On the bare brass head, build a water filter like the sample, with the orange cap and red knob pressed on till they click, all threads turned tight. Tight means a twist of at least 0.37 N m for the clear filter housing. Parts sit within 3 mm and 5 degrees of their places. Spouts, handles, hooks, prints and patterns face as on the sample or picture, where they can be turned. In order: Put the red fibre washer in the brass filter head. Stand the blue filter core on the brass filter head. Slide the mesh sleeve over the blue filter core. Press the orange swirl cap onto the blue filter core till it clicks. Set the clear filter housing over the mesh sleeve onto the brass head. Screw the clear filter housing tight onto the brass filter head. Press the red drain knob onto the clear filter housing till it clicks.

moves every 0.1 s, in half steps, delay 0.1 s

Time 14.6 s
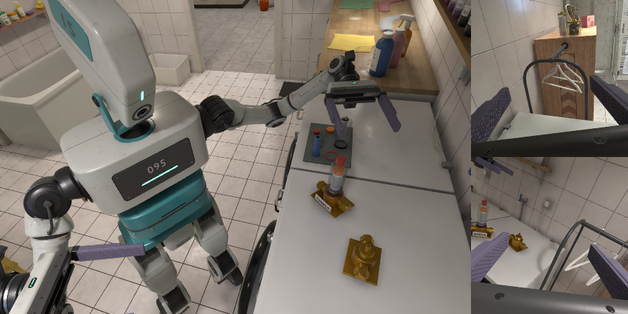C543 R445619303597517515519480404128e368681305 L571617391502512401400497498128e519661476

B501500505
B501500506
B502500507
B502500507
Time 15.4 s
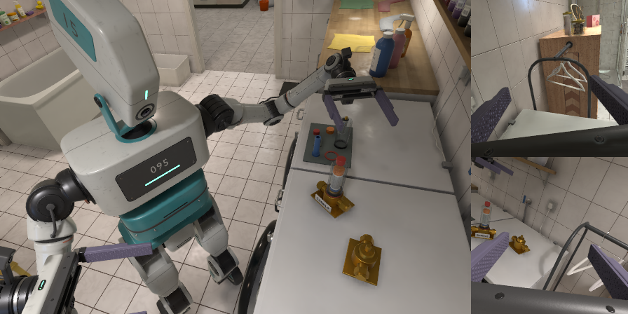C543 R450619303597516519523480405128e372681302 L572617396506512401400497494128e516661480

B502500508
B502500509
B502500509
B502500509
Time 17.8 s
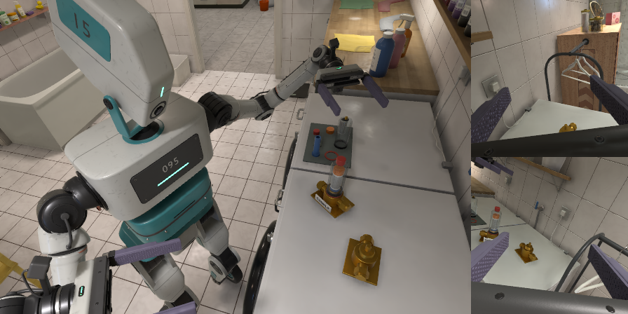C543 R466619306593517532535480409128e389681294 L574617415519512403402497480128e508661489

B500500502
B500500502
hold
hold
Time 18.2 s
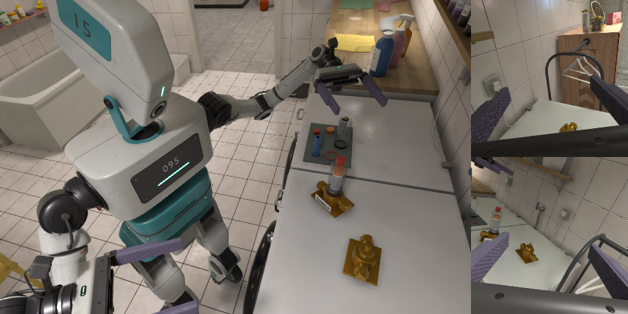C543 R467619306593517533536480409128e390681294 L574617415520512403402497480128e507661490

B501500501
B501500504
B502500508
B502500511
B503500514
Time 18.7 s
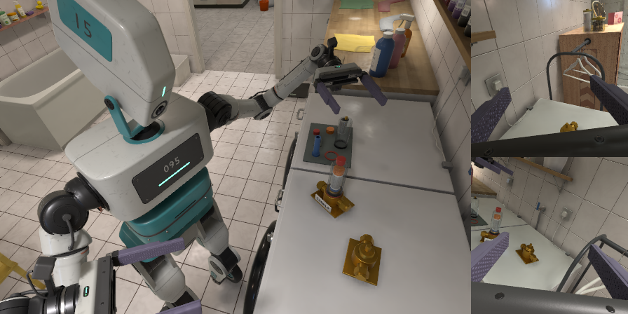C543 R468619306592516534537480409128e392681293 L574617418521512403402497478128e506661491

B503500515
B503500514
B503500512
B502500509
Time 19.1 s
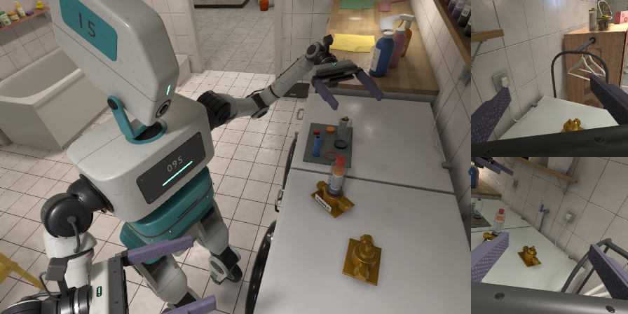C543 R473619308591517538541480411128e398681291 L574617423525512404403497474128e503661494

B501500505
hold
hold
hold
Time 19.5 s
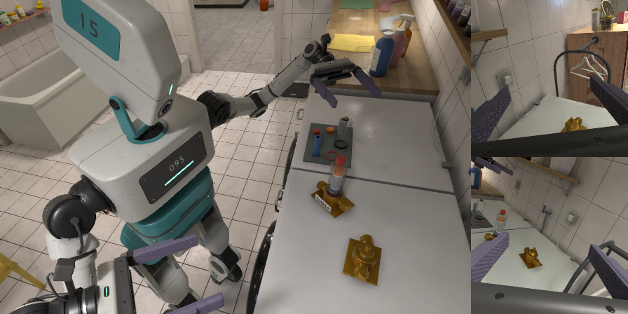C543 R475619308590516540542480412128e399681291 L574617425527512404404497473128e502661495

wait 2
L501500498
L502502497502500497500
L506506492506500492500
L508508488508500488500
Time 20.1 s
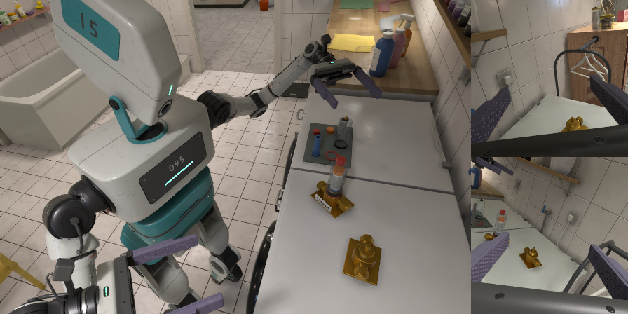C543 R475619308590517539542480412128e399681291 L575618424527513405404500473128e502661494

L511510483509500487500
L513512480512502482500e514498493
L516514477516502477500e519498489
L518516473518502473500e518496491
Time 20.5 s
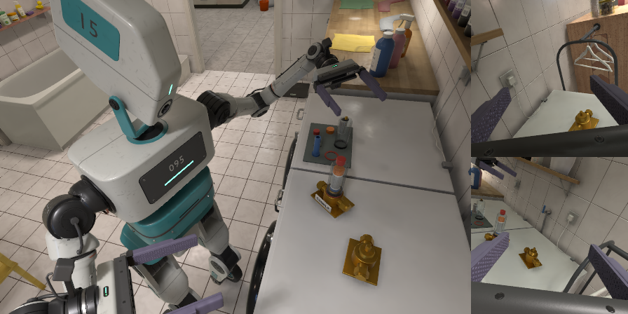C543 R475619308590517539542480412128e399681291 L578620420528518406405516475128e505660493

L520518470520502470500e518494491
L521518469524502465500e521492490
L525520466526504462500e521490490
L526520465529506457500e524488490
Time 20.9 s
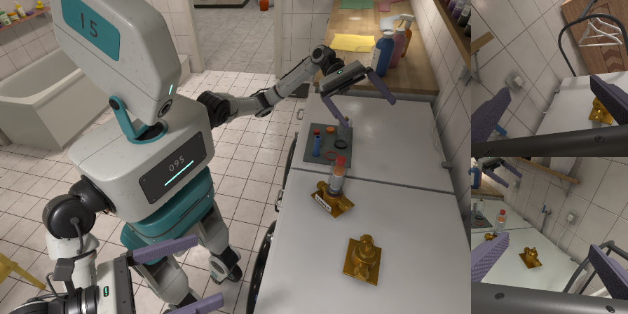C543 R475619308590517539542480412128e399681291 L582625413532527409412543482128e509658491

L528520466531506454500e524488490
L530520467536508450500e524486490
L531518465540508445500e525482488
L532514466542510441500e525482488
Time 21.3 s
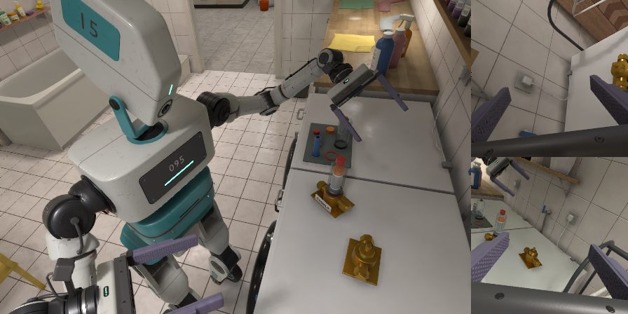C543 R475619308590517539542480412128e399681291 L589629405539537416435576503128e515655489

L533512469546512439500e527480489
L535508473548514436500e524478490
L536504476553516432500e523476491
L538500480557518430500e523474491
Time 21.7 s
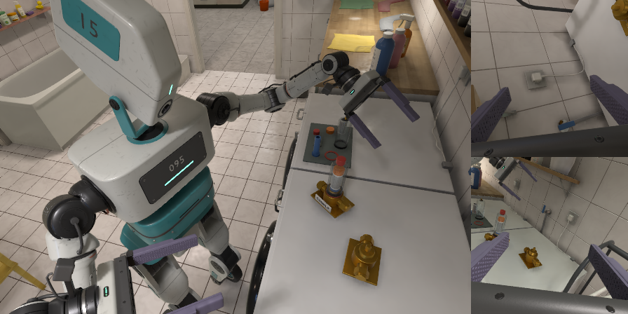C543 R475619308590517539542480412128e399681291 L597631399551545427479589540128e520650487

L538494483561518428500e522470493
L538488487563518424500e517472492
L536482490568520425500e515472496
L535474495573520424500e515468496
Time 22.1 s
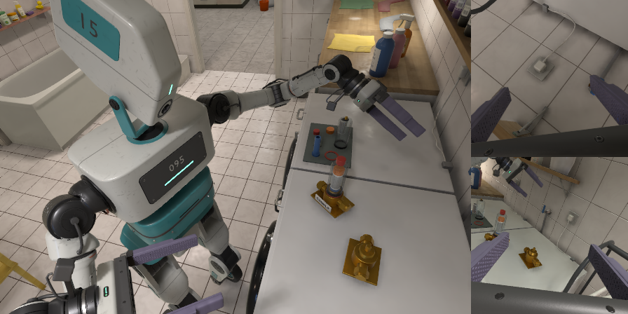C543 R475619308590517539542480412128e399681291 L605629396567545440531556577128e525643485

L534468499576520423500e512464501
L532462502580518424500e509466501
L528458505586516423500e507470500
L524452507589516422500e502466504
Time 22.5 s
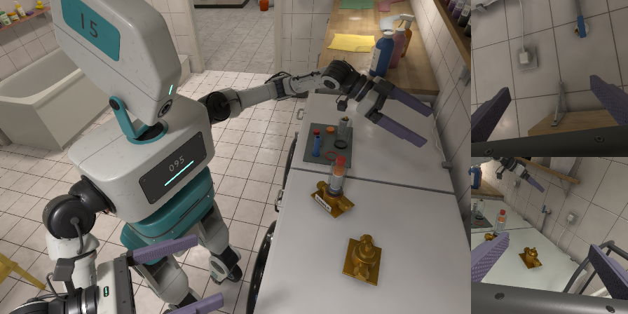C543 R475619308590517539542480412128e399681291 L612620396583533455553478582128e527636485

L520450509592512425500e498466513
L515446510594510426500e497466512
L508446513596506430500e494470513
L502448511598502431500e493468514
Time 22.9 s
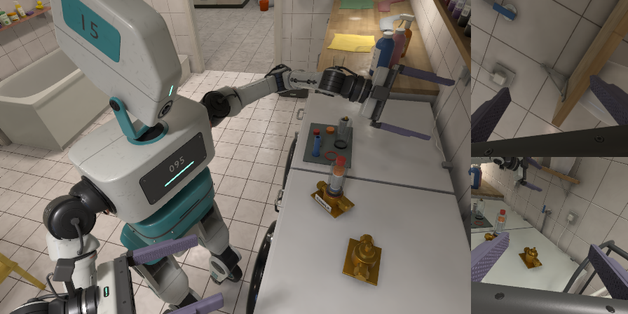C543 R475619308590517539542480412128e399681290 L615609398593512464525410535128e526629487

L497450512599500432500e487474515
L492454512601496433500e488482518
L486456507599494432500e484482520
L475442495586500430500e475480526
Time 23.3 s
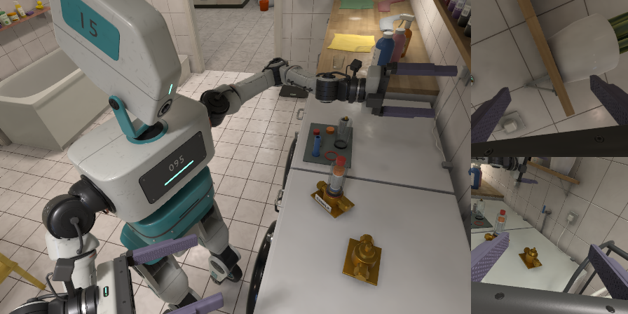C543 R475619308590516540542480412128e399681291 L613598401594488467475411461128e523624491

L462438477560516439500e468480529
L456450465539530454500e466482533
Re501500496 L449472461530538467500e467488528
L446494459525540478500
